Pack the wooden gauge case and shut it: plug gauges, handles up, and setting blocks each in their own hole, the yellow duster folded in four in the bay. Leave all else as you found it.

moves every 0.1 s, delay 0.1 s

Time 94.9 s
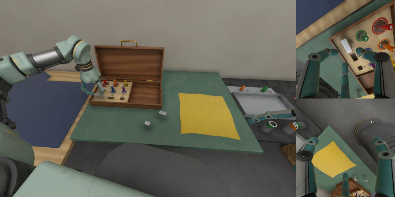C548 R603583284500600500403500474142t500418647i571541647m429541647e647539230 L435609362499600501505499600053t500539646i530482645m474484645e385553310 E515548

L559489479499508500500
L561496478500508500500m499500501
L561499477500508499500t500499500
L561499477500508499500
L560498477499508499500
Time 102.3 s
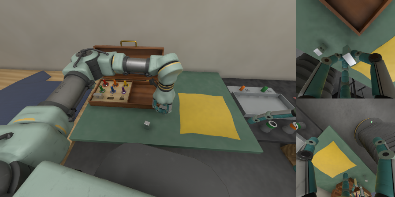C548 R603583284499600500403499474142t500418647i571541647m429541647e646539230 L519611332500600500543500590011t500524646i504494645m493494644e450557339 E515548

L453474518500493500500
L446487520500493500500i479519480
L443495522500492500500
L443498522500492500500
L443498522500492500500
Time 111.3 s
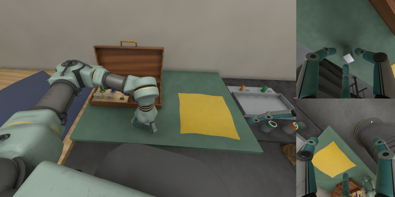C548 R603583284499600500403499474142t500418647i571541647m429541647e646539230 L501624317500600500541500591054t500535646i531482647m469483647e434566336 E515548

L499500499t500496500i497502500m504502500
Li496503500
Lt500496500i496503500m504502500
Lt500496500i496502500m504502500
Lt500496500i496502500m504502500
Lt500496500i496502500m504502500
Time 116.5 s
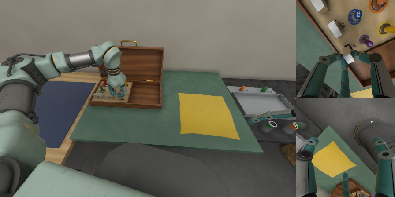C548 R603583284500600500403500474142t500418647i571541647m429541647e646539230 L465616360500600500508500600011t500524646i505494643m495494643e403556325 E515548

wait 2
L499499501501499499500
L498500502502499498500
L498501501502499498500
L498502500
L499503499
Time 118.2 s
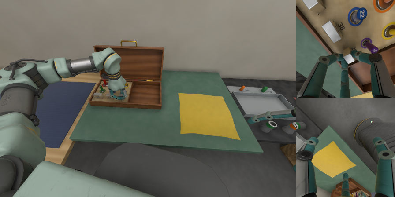C548 R603583284500600500403500474142t500418647i571541647m429541647e646539230 L464622361502600502507498600011t500524646i505494643m495494643e402560324 E515548

hold
hold
hold
R490502500t500507500i494497500m506497500 L500499499t500486494i488509491m513509491
R478506502500501500500t500512500i490494500m510494500 Lt500498499i498502499m502502499
R463511506t500511500i490494500m510494500 Lt500501500i501499500m499499500
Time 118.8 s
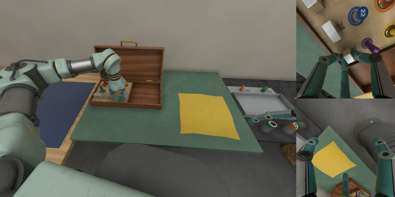C548 R603584284500600500403500474142t500420647i569540647m431540647e646539230 L464623361502600502507498600011t500524646i505494643m495494643e402560324 E515548

R453514508500501500500t500509499i491495499m509495499 L499496499t500502500i502499500m498499500
R446516509500502500500t500506500i491495500m509495500 L499488500t500503500i503498500m497499500
R443518509t500505500i490495500m510495500 L499477500t500506500i508496501m492496501
R442518509500502500500t500505500i490494500m510494500 L503462499500498500500t500507500i515494502m484493502
R442518509t500507500i490494500m510494500 L510454498500494500500t500503500m486494502
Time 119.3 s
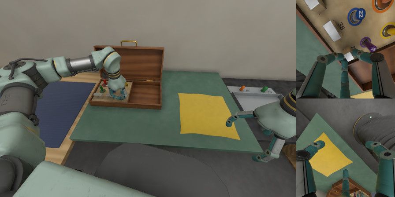C548 R583590288500600500403500476110t500435647i554531647m446531647e641538251 L464620361502600502507498600020t500529646i510491644m491492644e402559324 E515548

R442518509501502501500t500508500i490494500m510494500e465508563 L526458498500486500500t500498500i510496502
R442518509501502501500t500508500i490494500m510494500 L540470498499477500500t500495500m495499501
R443518509500502501500t500508500i490494500m510494500 L550485498499472500500
R444518510500502501500t500508500i490494500m510494500 L553494498499470500500
R446517509500502501500t500509500i489494500m511494500 L554500497499469500500i501500500
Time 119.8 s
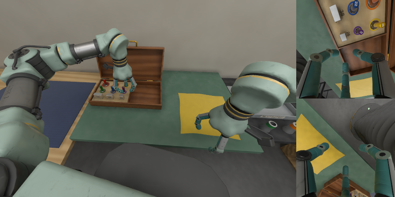C548 R556599293501600500402501479080t500446647i539522647m461522647e625542280 L477604360501600502482498598040t500529646i523486646m476486646e412552330 E515548

R449516508501502500500t500511500i489494500m511494500 L554500497499469499500
R459512505t500512500i495497500m505497500 L554500497500469499500
R470509503t500512500i495497500m505497500 L553500497500469500500
R484504501500501501500t500512500 L554500497500469500500
Rt500503499i493496498m507496498 L554500497500469500500
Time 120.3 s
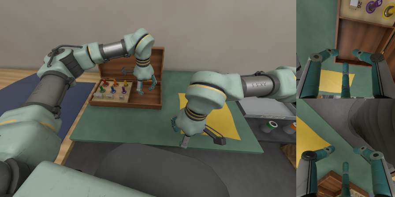C549 R536606296501600500402501481051t500462647i527516647m473516647e605548297 L501605359501600501438500579040t500528646i524486646m476486646e434555337 E515548

Rt500512496i482490492m518490492 L555500497500469500500
Rt500504499i496498499m504498499 L554500497500469500500
Rt500512497i490494496m510494496 L554500497500470500500
Rt500498502i510506504m490506504 L553500497500470499500
Ri509505503m491505503 L553500498500469499500
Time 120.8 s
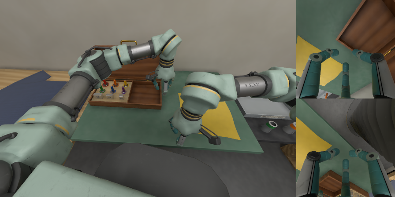C549 R534606296500600500402500482025t500475645i516509644m484509644e603548298 L525605359500600500409500541040t500528646i524486646m476486646e458557338 E515548

L552500498500469500500e558497488
L550500498500471500500e555492485
L546500497500473500500e553491483
L536499498501478500500
L526499498501484500500
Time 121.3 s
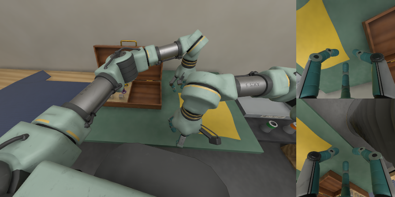C549 R534606296500600500402500482040t500472646i524514646m476514646e603548298 L548606358500600499400500496040t500528646i524486646m476486646e483556333 E515548

L513499499
L505498499500497499500
hold
hold
hold
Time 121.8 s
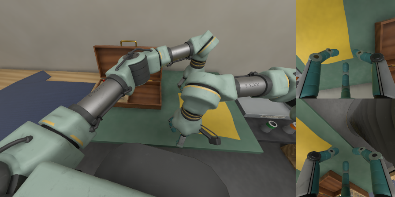C549 R534606296500600500402500482040t500472646i524514646m476514646e603548298 L556606358500600500402500481040t500528646i524486646m476486646e492555329 E515548

hold
hold
L498499499
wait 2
B501497501
B503489505
B507477510
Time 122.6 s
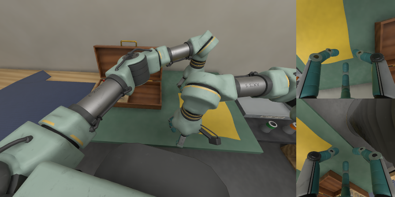C549 R534606296500600500402500482040t500472646i524514646m476514646e604548298 L556606358500600500402500481040t500528646i524486646m476486646e492555329 E515548

B512465516
B515454520
B518446523
B519441525
B520439526
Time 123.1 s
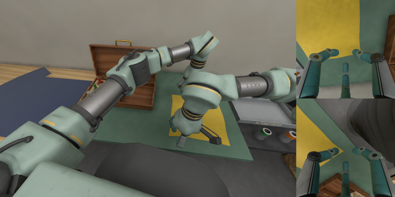C548 R534606297500600500402500482040t500472646i524514646m476514646e601549297 L556606358500600500402500482040t500528646i524486646m476486646e490555329 E515548

B520440526
B519443525
L497498499 B517449522
B514458518
B511469514
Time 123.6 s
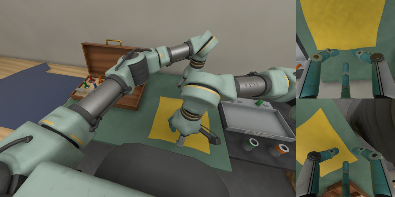C549 R533606296500600500402500482040t500472646i524514646m476514646e600548298 L555606358500600500402500481040t500528646i524486646m476486646e488555329 E515548

B506481509
hold
hold
hold
hold
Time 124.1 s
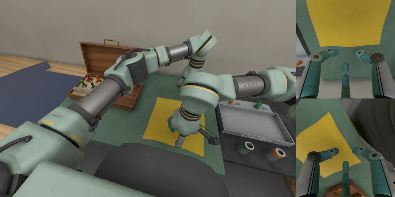C549 R533606296500600500402500482040t500472646i524514646m476514646e602548299 L555606358500600500402500481040t500528646i524486646m476486646e490555330 E515548

hold
hold
hold
R498499499
hold
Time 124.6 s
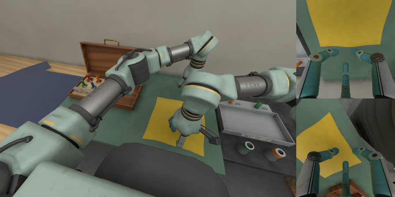C549 R534606296500600500402500482040t500472646i524514646m476514646e603548298 L555606358500600500402500481040t500528646i524486646m476486646e491555329 E515548

hold
hold
hold
R498510500 L497510501
R496523502500499500500 L495522504500499500500
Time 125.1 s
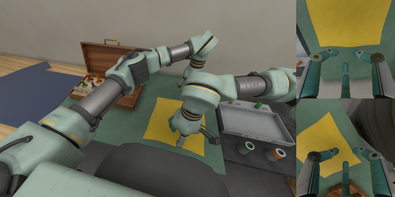C549 R534606296500600500402500482040t500472646i524514646m476514646e603548298 L555606358500600500402500481040t500528646i524486646m476486646e491555330 E515548

R494539503500498500500 L492539508500498500500
R494547504 L491548509
R495547502 L492549507e500526497
R497541501 L495542502501499500500e501523496
R498529499 L498529500
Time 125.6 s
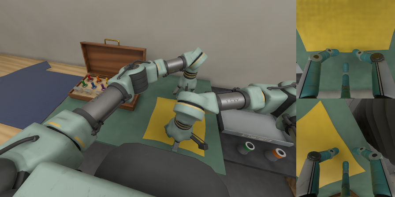C549 R532625298500600500402500480040t500472646i524514646m476514646e601560299 L553625362500600499402500480040t500528646i524486646m476486646e490565329 E515548

R499519498 L499519498
R499509499 L499508499
L498503498
L498501499i501500501
hold
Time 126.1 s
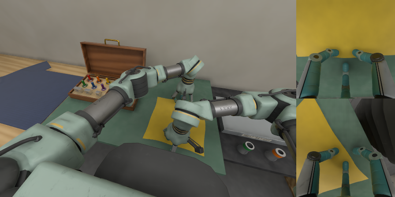C548 R532631298500600500402500480040t500472646i524514646m476514646e601566299 L553631362500600500402500479040t500528646i524486646m476486646e491569329 E515548

Lt500501501
R500501500t500503500i497498500m503498500 Lt500497501i498502501m503502500
R500501501t500504500i496498500 L498501497t500496500i497502500m504502500
R501501503i496498500m503498500 L497502495t500495500i496502500m504502500
R501501504t500504500i496498500m503498500 L497502495t500495500i496502500m504502500
R501501504t500503501i496498500m503498501 L497502495t500496500m504502500
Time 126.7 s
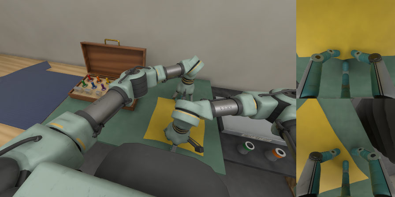C548 R532631299500600500402500480032t500476646i521512646m479512646e601566299 L553631361500600500402500479031t500523646i520487646m479488646e490569329 E515548

R500501503t500503501i496498500 L498502496t500496501i498502501m504502500
R500501502t500503501i496498500m503498501 L498502496t500496501i498503501m504502500
Rt500504500i496497500m503497500 Lt500496501i498503501m504502500
Rt500504500i496497500m503497500 Lt500496500i497503500m504502500
Rt500504500i496497500m503497500 Lt500495500i497503500m504503500
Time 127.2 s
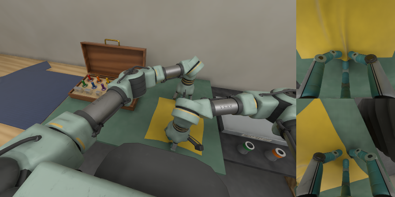C548 R532631300500600501402500480020t500483646i515509646m484510646e602566299 L552631361500600500402500479018t500516646i516491646m485491647e489570329 E515548

Rt500503501i496498500m503498501 Lt500496500i497502500m504503500
Rt500503501i496498500m503498501 Lt500496501i497502501m504503500
Rt500503500i496498500m503498500 Lt500496501i497502501m504502500
Rt500504500i496498500m504497500 Lt500496501i497502501m505502500
R500501499t500505500i496497500m504497500 L499501499t500495500i496502500m505503500
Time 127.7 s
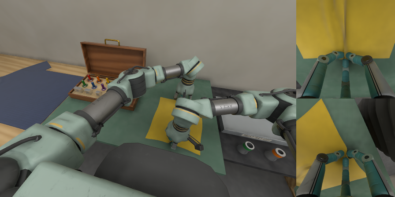C548 R532631301500600501402500480009t500488646i510506647m488507647e602565299 L552631360500600500402500479006t500509647i511494647m490494647e489570330 E515548

R500494499i496497500m504498500 L499495499t500501500i495503500m505503500
R501486499t500505500i495497500m500500499 L499487499t500501499i494503499m506504499
R500477499t500500499i494497499m500500499 L499478499i493504499m507505499
R499472498t500498500i494497499 L499471498i493504499m508505498
R498473498t500501499i496498498m501500499 L499473498i492503499m504502498
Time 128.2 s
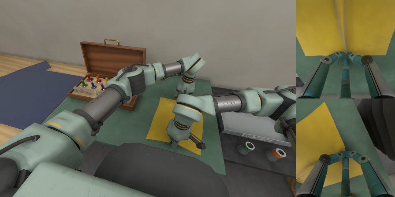C549 R533626300500600500402500480003t500491647i506503648m489506646e602563298 L552626360500600500402500479003t500511647i509496648m493496649e488567329 E515548

R499478498t500508497i491495494m508496496 L498477498t500498499i494502497m507503497
R499487499t500514494i485492489m514492492 L499486499t500492496i487505492m514507492
Rt500515492i481489486m518490489 L499493499t500487494i481509488m521511487
R499498499 Lt500483491i477511484m525513483
hold
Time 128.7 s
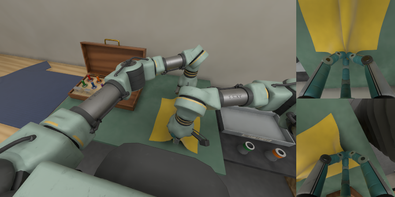C549 R533620300500600500402500480000t500494646i505502647m490505646e602558299 L552619360500600500402500479001t500510647i508497649m493497649e488562331 E515548

hold
hold
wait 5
R500488500500499500500 L499488499
R500476501 L500476500500501499500
R501461502500499499500 L501461501
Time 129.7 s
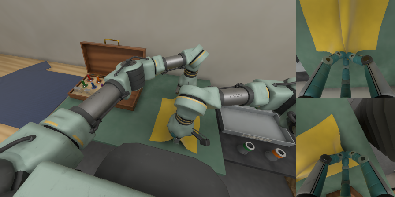C549 R533618300500600500402500479000t500494646i505502647m490505646e602557299 L552618360500600500402500479001t500510647i508497649m493497649e488562331 E515548

R502453501 L501452501
R502448502 L502448501500500500500
R502449502 L502449501
R502458501 L502457501
R502468501 L501467500
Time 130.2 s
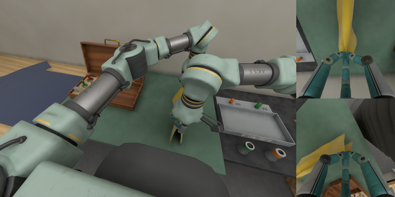C549 R534597301500600500402500479000t500494646i505502647m490505646e603543298 L554597361500600500402500480001t500510647i508497649m493497649e490548330 E515548

R501482500 L500481500
R499491500
hold
hold
R499499499
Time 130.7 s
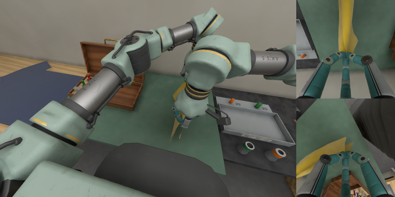C549 R534591302500600500402500479000t500494646i505502647m490505646e603537297 L554591362500600500402500480001t500510647i508497649m493497649e492542328 E515548

hold
hold
hold
R500500499
hold
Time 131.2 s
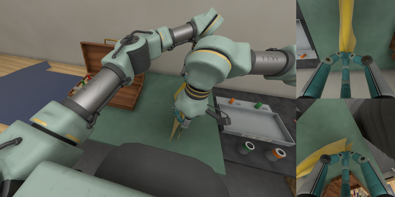C549 R534591302501600500402501479000t500494646i505502647m490505646e603537297 L554591362500600500402500480001t500510647i508497649m493497649e492542328 E515548

hold
hold
hold
hold
R498500499 L497500499
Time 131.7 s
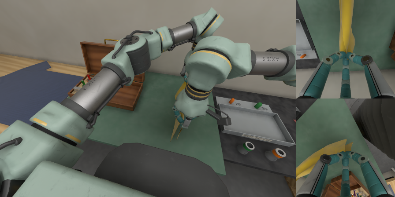C549 R535591302501600500402500479000t500494646i505502647m490505646e603537297 L554591362500600500402500480001t500510647i508497649m493497649e492542328 E515548

R493508500500500501500 L493509500
R487518502 L488519502
R479528505 L479529504500499500500
R472533508500501500500 L472533508
R466535509 L466534509
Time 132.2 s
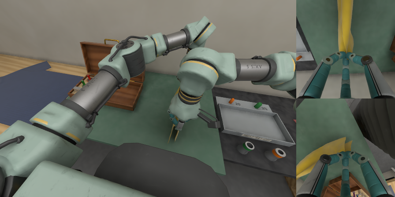C548 R530598303500600500402500479000t500494646i505502647m490505646e600541299 L549598363500600500402500479001t500510647i508497649m493497649e488546331 E515548

R464534510 L464533510
R463533510 L463532510
R464532510 L463532510
R464532510 L463533510
R464532511 L463533510
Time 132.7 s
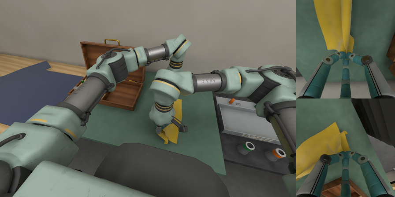C549 R514614308500600499402500480000t500494646i505502647m490505646e586553306 L534614368500600500402500479001t500510647i508497649m493497649e472558336 E515548

R464532511 L464532510e472526501
R466530510 L466530510
R471524508 L471525508
R478518505 L478518506
R488510502 L488509502
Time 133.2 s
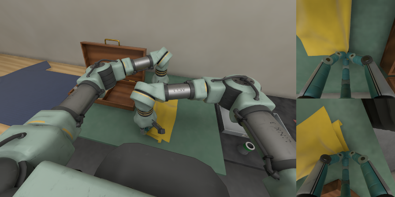C549 R500628313500600499402500480000t500494646i505502647m490505646e570562309 L519628373500600500402500479001t500510647i508497649m493497649e459568337 E515548

L495503500
hold
R501499499
hold
hold
hold
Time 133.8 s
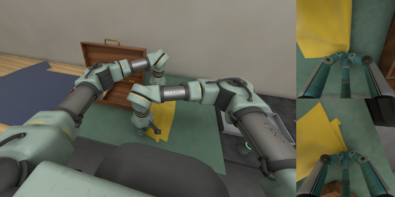C549 R497630314500600500402500480000t500494646i505502647m490505646e567565310 L517630374500600500402500479001t500510647i508497649m493497649e456570337 E515548

hold
R500489499 L500490499
R499479499 L499480499
R498468499 L498468499
R497462499 L498462498
R497459498 L498458499
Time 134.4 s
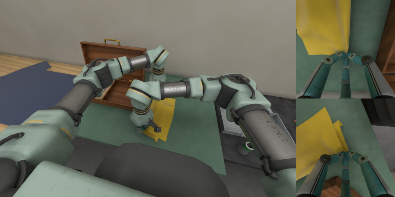C549 R497624314500600500402500480000t500494646i505502647m490505646e567561310 L516625373500600500402500479001t500510647i508497649m493497649e455566337 E515548

R497458499 L497457498
R497459498 L497458498
R497458498 L496458498
R497458497 L497458497
R497460498 L497459497
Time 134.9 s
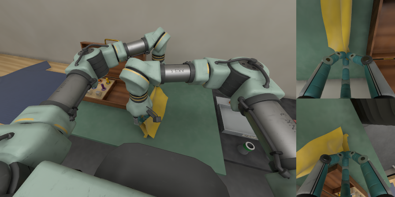C549 R495606314500600500402500480000t500494646i505502647m490505646e565548310 L515606374500600500402500479001t500510647i508497649m493497649e454554338 E515548

R497466498 L498465497
R498474498 L498474498
R499484498 L499485498
hold
hold
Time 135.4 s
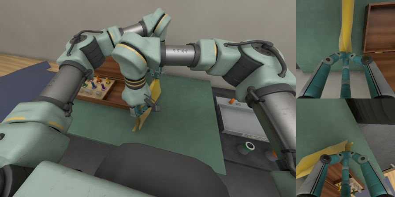C549 R494592313500600500402500480000t500494646i505502647m490505646e564538310 L514593373500600500402500479001t500510647i508497649m493497649e453545338 E515548

hold
L500498498
hold
R502499498
hold
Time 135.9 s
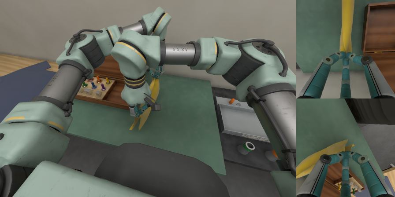C549 R494592313500600500402500480000t500494646i505502647m490505646e564538309 L514592373500600500402500479001t500510647i508497649m493497649e453544338 E515548

hold
hold
hold
hold
hold
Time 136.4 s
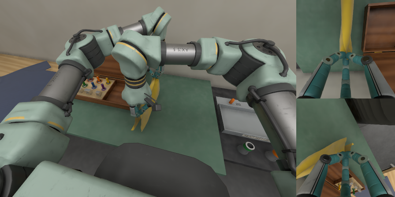C549 R494592313500600500402500480000t500494646i505502647m490505646e564538309 L514592373500600500402500479001t500510647i508497649m493497649e453544338 E515548

hold
hold
R505507497 L506507497
R511515494 L511514495
R520520492 L520519492
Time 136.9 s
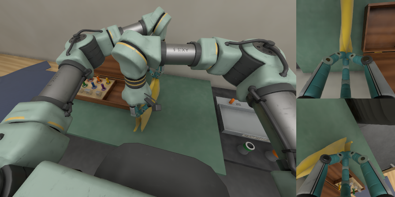C549 R494592313500600500402500480000t500494646i505502647m490505646e564538310 L514593373500600500402500479001t500510647i508497649m493497649e453545338 E515548

R527518490 L527518490
R533515488 L533514488
R536513487 L536513486
R537514487 L537513486
R536516487 L536517486
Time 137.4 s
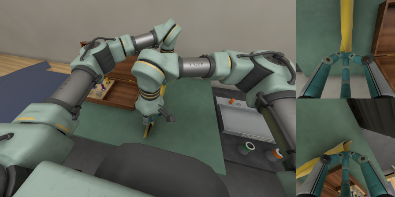C549 R506601309499600500402500480000t500494646i505502647m490505646e576545308 L525601369500600500402500479001t500510647i508497649m493497649e463550338 E515548

R534520487 L534521487
R533524488 L532524488
R531527489 L531526488
R530528490 L529528489
R527529490 L527529490
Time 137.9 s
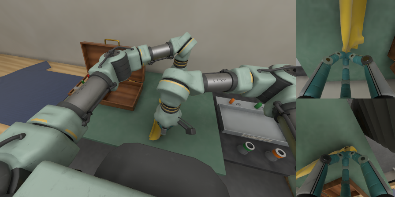C549 R521611304499600500402499480000t500494646i505502647m490505646e591552304 L541611364500600500402500479001t500510647i508497649m493497649e476557335 E515548

R525530490 L524530491
R523530491 L522530491
R521529492 L520529491
R518524493 L518524492
R514518494 L514518493
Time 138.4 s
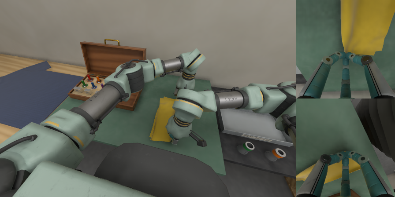C549 R533625300499600500402499480000t500494646i505502647m490505646e602561298 L552625360500600500402500479001t500510647i508497649m493497649e488565330 E515548

R509510496 L508510496
hold
hold
hold
hold
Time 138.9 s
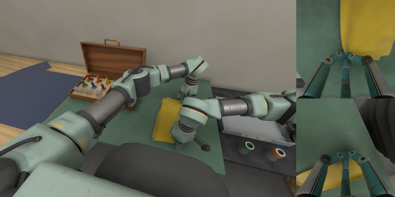C548 R537630299499600500402499480000t500494646i505502647m490505646e606565296 L556630359500600500402500479001t500509647i508497649m493497649e493568328 E515548

hold
R498499500
hold
hold
hold
hold
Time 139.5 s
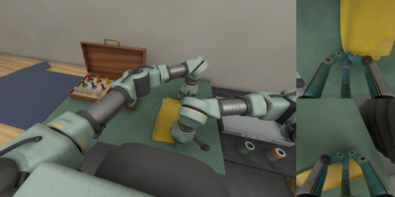C548 R537630299499600500402499480000t500494646i505502647m490505646e606565296 L556630359500600500402500479001t500509647i508497649m493497649e493568327 E515548

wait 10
Rt500512493i482490487m516491490 Lt500486492i478511485m523513484
Rt500503496i491496492m508496494 Lt500494495i488505490m513507490
Rt500488500i508505498m494504499 Lt500509499i505495496m494496496
Rt500482501i518511500m486509501 Lt500518500i515489498m483489498
Rt500479502i520513501m484510502 Lt500520502i517488500m481488499
Rt500487501i515509501m488507502 Lt500513501
R498499499i506504500m495503501 Lt500504500i506496501m493496500
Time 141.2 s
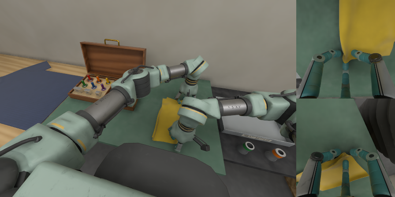C549 R537630299499600500402499480034t500474647i521512647m478513646e606565296 L556630359500600500402500479035t500527647i521488646m479488646e493568327 E515548

Lm498499500
R498498498 L499497499t500499500
R498492494 L500492504
R497483491 L501484507500501500500
R498470496500502500500 L498472506500502500500
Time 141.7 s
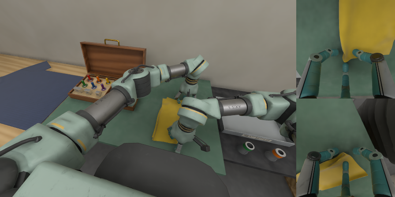C549 R536629298500600500402499480041t500471647i525514646m475515647e606564296 L557629360500600500402500479042t500529647i525485647m475485646e493567327 E515548

R501462505500505500500 L492463499500503500500
R506465520500510501500 L480466489500507499500e470490515
R510473533500514501500 L469474480500511498500e453497520
R513479543500517502500 L459482473500514498500
R515480548500519502500 L454483469499516499500
